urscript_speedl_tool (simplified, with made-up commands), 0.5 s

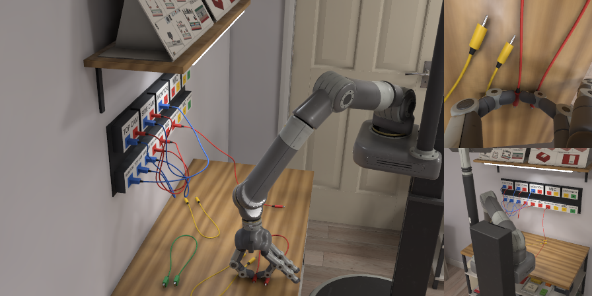R 115 1067 1331, 10 99 -11, 98 -12 -16, 6, tips 0 -17 157, 30 121 160, 0 12 160, -30 125 157. Base. Camera 1852, 0 42 91, 100 -1 0

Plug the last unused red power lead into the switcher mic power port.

speedl(in_tool([-0.006, 0.008, -0.067, 0.00, 0.00, 0.00]), a=5)
rq_move(255)
set_thumb([0.000, 0.005, -0.003])
set_index([0.000, -0.007, 0.006])
set_middle([0.000, -0.010, -0.006])
set_ring([0.000, -0.009, 0.008])
set_base([0.000, 0.000, 0.000])
